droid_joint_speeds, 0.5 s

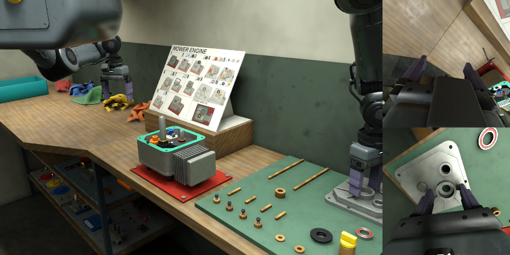R joints 68 72 -120 66 -40 12 46, 342 -643 66, 0 0 -100, -72 69 0, 62. L joints 40 -7 25 58 -78 -111 62, 590 230 193, 0 0 -100, 0 -100 0, 94. Torso joints 657. Base. Camera -513 -499 521, 88 34 -34, 34 -94 -4

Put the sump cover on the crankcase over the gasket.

[-0.04, -0.03, 0.00, -0.04, 0.04, 0.02, 0.01, 0.76, 0.00, 0.00, 0.00, 0.00, 0.00, 0.00, 0.00, 0.00, 0.000, 0.000, 0.000, 0.000]
